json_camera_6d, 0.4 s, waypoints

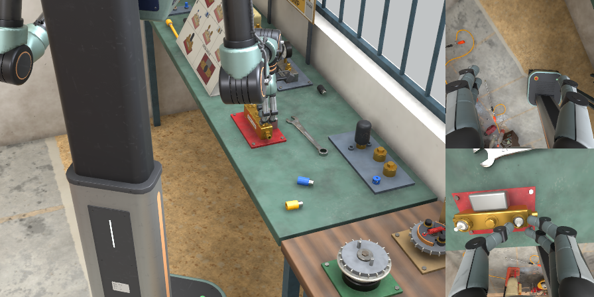R 118 -93 1759, 1 81 59, 30 56 -77, 19, tips 0 -18 146, 12 20 146, -12 16 147. L -408 -265 1809, 0 63 78, 97 20 -16, 126, tips 0 75 145, 12 -74 147, -12 -74 147. Base. Camera 1043, -1 -81 -59
{"right": {"position": [0.118, -0.093, 1.759], "rotation": [0.955, -0.184, 0.235, 0.298, 0.561, -0.773], "gripper": 0.019, "thumb": [0.000, -0.018, 0.146], "index": [0.012, 0.020, 0.146], "middle": [-0.012, 0.016, 0.147]}, "left": {"position": [-0.408, -0.265, 1.809], "rotation": [0.260, -0.750, 0.608, 0.966, 0.204, -0.161], "gripper": 0.126, "thumb": [0.000, 0.075, 0.145], "index": [0.012, -0.074, 0.147], "middle": [-0.012, -0.074, 0.147]}, "base": [0.000, 0.000, 0.000]}

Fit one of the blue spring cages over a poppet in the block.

{"right": {"position": [0.117, -0.099, 1.755], "rotation": [0.955, -0.184, 0.235, 0.298, 0.561, -0.772], "gripper": 0.025, "thumb": [0.000, -0.024, 0.146], "index": [0.012, 0.023, 0.146], "middle": [-0.012, 0.023, 0.146]}, "left": {"position": [-0.408, -0.265, 1.809], "rotation": [0.260, -0.750, 0.608, 0.966, 0.204, -0.161], "gripper": 0.126, "thumb": [0.000, 0.075, 0.145], "index": [0.012, -0.074, 0.147], "middle": [-0.012, -0.074, 0.147]}, "base": [0.000, 0.000, 0.001]}
